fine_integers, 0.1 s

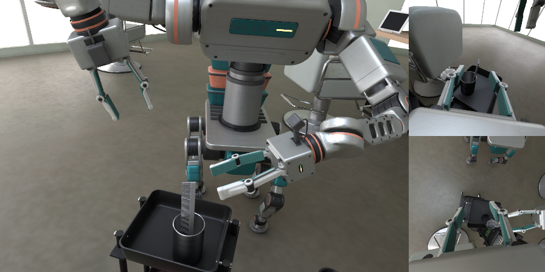R 588 -345 855, -17 30 -94, -15 93 33, 70. L 707 -134 755, 17 -92 -34, -99 -15 -8, 70. Camera 1171 -197 1119, -87 3 -49, 0 100 7
58838,-34501,85475,2670,-29423,-4773,7000,70727,-13374,75550,15775,-14250,11775,6998

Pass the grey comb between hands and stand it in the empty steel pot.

58851,-34503,85418,2675,-29421,-4757,6999,69945,-9262,77648,15699,-14268,11738,6998
